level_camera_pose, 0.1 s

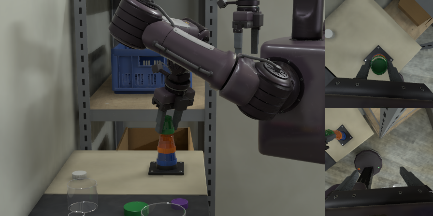R 250 180 1593, 0 100 0, 53 0 85, 110. L 9 374 1456, -21 94 27, 80 0 61, 45. Base. Camera 504, 0 21 98, 100 1 0
R563545648500600500553500585110 L502594614479594527580500561045 B500500500

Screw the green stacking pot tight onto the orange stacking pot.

L502594614479594527580500561035
